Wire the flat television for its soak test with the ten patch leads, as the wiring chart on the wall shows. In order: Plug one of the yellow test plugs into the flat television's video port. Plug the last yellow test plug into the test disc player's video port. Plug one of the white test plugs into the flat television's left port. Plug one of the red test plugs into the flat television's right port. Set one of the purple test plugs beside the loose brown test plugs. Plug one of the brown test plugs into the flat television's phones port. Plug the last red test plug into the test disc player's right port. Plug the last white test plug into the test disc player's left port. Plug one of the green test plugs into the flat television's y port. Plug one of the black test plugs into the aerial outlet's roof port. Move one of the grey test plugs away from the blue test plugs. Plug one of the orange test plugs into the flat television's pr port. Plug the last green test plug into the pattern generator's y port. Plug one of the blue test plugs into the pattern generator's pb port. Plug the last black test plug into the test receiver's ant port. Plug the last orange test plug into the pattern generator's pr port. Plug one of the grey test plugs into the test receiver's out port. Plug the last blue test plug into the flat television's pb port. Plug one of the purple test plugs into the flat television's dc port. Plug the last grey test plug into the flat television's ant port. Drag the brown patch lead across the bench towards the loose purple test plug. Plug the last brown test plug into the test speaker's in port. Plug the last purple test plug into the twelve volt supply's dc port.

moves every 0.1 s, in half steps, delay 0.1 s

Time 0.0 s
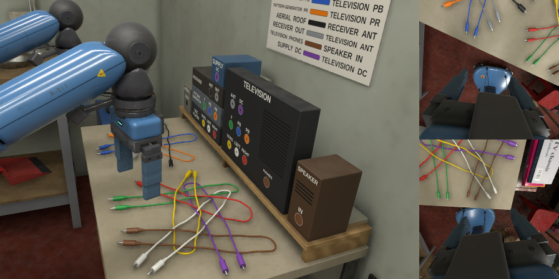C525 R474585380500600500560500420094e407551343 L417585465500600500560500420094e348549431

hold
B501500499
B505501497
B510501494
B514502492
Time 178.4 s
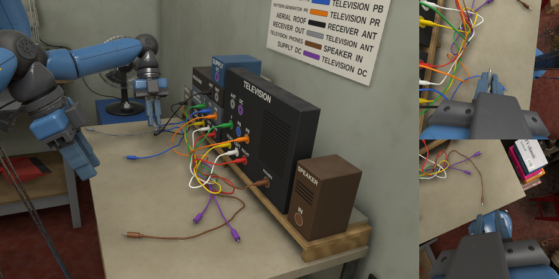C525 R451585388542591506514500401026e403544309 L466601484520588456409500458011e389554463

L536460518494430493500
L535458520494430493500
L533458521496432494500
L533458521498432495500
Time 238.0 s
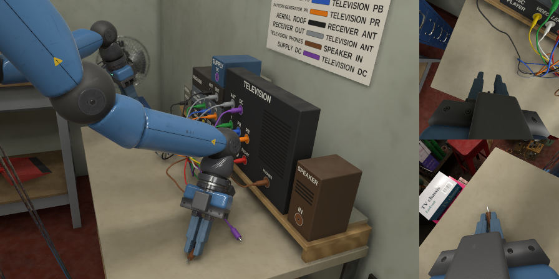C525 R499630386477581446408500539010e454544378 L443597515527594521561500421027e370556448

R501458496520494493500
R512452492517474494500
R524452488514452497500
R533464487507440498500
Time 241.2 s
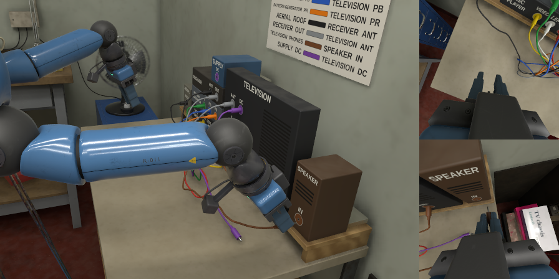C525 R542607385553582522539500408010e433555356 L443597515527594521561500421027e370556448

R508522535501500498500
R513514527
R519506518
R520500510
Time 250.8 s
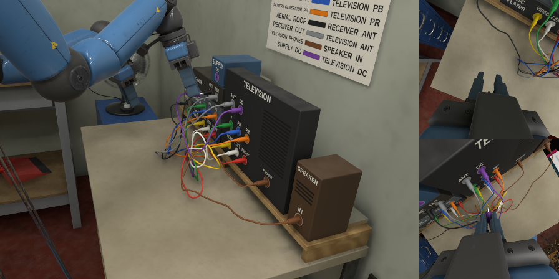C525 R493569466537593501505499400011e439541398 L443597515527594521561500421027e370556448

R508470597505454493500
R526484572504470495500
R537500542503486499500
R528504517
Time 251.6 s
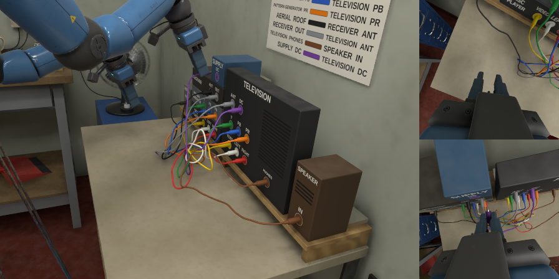C525 R499563489539591517539500408011e443531409 L443597515527594521561500421027e370556448

hold
hold
R504510517498500506500
R506520534496500511500
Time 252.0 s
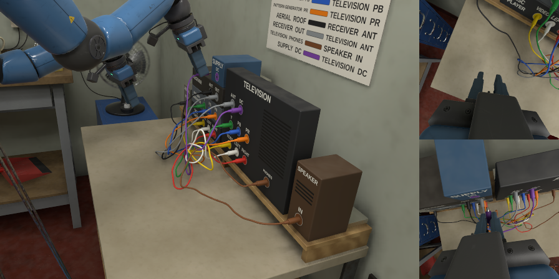C525 R498563489539590517539500408011e443531409 L443597515527594521561500421027e370556448

R510522540495498513500
R512520537496498511500
R515510527
R520502516501500503500
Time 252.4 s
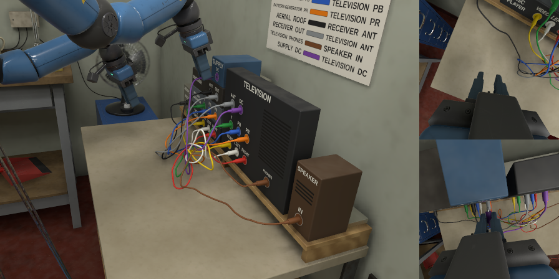C525 R501568497531594513540500408011e448521417 L443597515527594521561500421027e370556448

R521498508
R521496506
R528498511501500498500
R532498512
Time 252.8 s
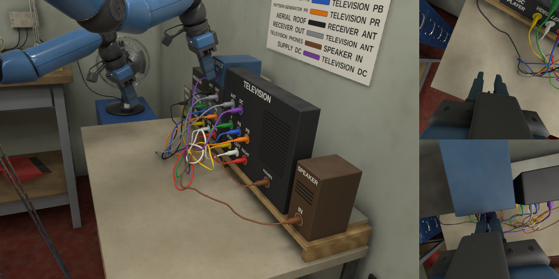C525 R504568499529595513540500408011e451515420 L442597514527594521561500421027e370556448

R528498511502500494500
hold
R513498505504500495500
R506500502503500497500
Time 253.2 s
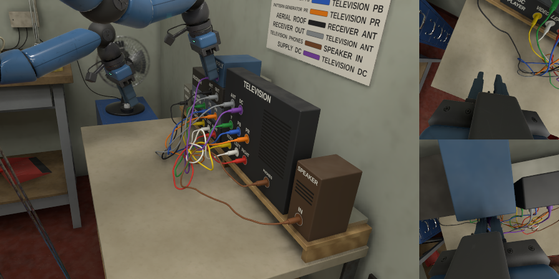C525 R505568500529595512540499408011e452512422 L442597514527594521561500421027e370556448

R504500501
hold
hold
R506500500501500496510
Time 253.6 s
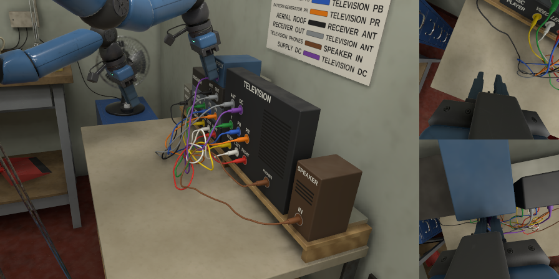C525 R505568500529595513540500408011e452514421 L443597515527594521561500421027e370556448

hold
hold
hold
hold
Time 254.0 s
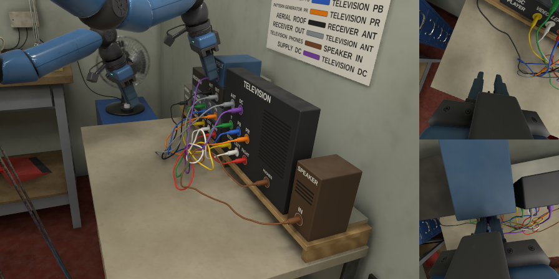C525 R505568500530595513540500408011e451514421 L443597515527594521561500421027e370556448

hold
R501498498
R486482492500500500500
R468466483500500500505
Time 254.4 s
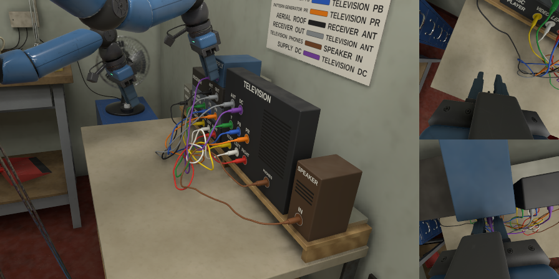C525 R505568500530594513540500408021e451515421 L443597515527594521561500421027e370556448

R448464463
R440474438500502500500
R458502415498506499500
R485526400498508499500
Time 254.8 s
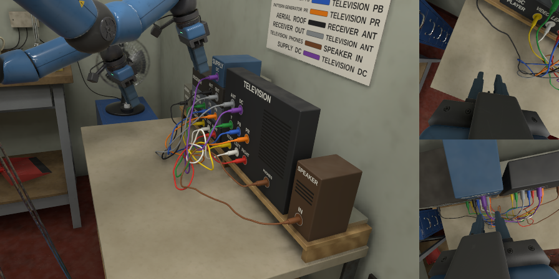C525 R496561492530594514540501408026e445526414 L443597515527594521561500421027e370556448

R499536392499508502500
R499536390499508502500
R499536390498508499500
R497536392498508499500
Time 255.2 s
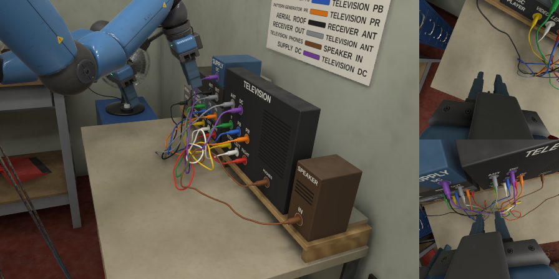C525 R494567469531594512534501406026e440541397 L443597515527594521561500421027e370556448

R495536391498508499500
R497536392498508499500
R498536394500508500500
R498536394500506500500
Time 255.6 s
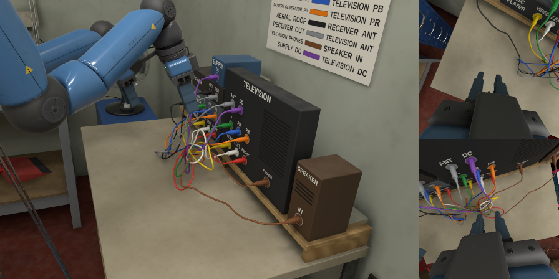C525 R493575446532594510529500404026e434551378 L443597515527594521561500421027e370556448

R499534392498506499500
R498534394498508499500
R498534394498508499500
R496534393500508500500
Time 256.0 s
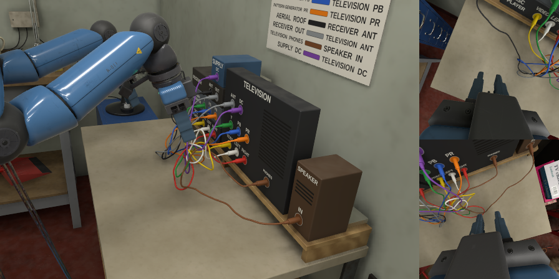C525 R493583422533594508524500403026e424556361 L443597515527594521561500421027e370556448

R495534395500508500500
R498534394498508499500
R499534397498508499500
R498534399498508499500
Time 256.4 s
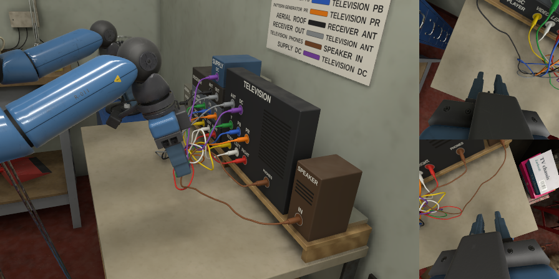C525 R492591399533594507518501402026e411556348 L443597515527594521561500421027e370556448

R498526416
R500518440499504497500
R499510470
R499504491
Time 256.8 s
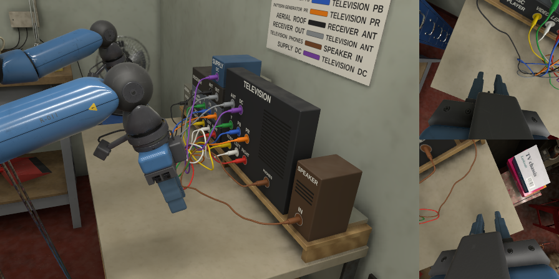C525 R492597380534594505514500401026e400554345 L443597515527594521561500421027e370556448

hold
hold
hold
hold
